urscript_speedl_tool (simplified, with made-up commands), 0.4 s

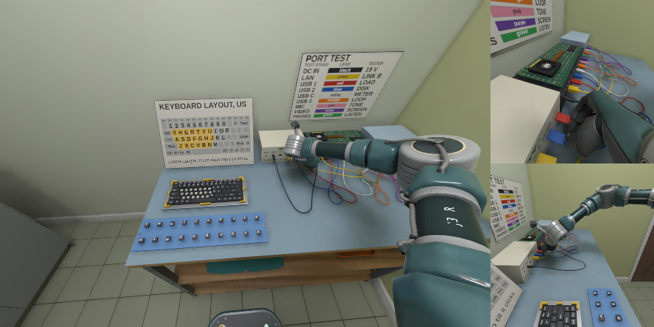R 269 531 550, -4 88 47, 100 3 3, 0, tips 17 40 105, 19 55 106, 7 43 67, -10 40 59, -21 40 54. Base. Head -4 45. Camera 569, 0 71 71, 100 0 0

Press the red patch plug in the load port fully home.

speedl(in_tool([-0.013, 0.005, -0.009, 0.00, 0.00, 0.00]), a=5)
rq_move(255)
set_thumb([0.000, -0.004, 0.002])
set_index([0.000, 0.003, 0.003])
set_middle([0.000, 0.001, 0.005])
set_ring([-0.002, 0.003, 0.003])
set_little([-0.001, 0.003, 0.001])
set_base([0.001, 0.000, 0.004])
set_head([0.00, 0.00])
